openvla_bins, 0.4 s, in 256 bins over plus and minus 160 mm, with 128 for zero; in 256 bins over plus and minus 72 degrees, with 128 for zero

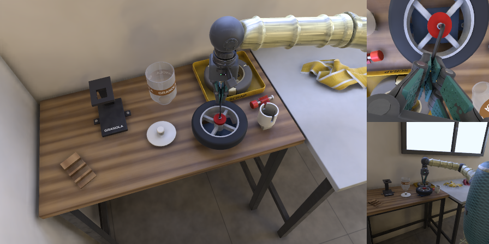R 118 -89 895, 4 57 82, -100 -4 8, 4. Camera 1612, -6 -56 -82

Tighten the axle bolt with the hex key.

152 134 122 130 156 168 0
